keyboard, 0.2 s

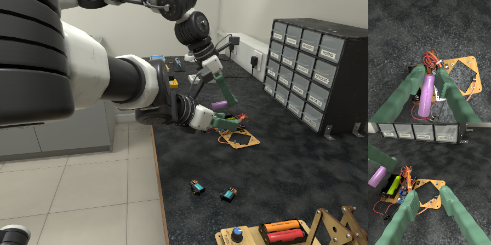R 111 323 597, 69 47 55, 62 0 -78, 34. L 148 324 748, 51 86 2, 6 -1 -100, 16. Camera 421, 0 48 88, 100 0 0

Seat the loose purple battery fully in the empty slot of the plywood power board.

R> d12 f21 w18 L> d10 f6 w22 k3 q10 l4 x16
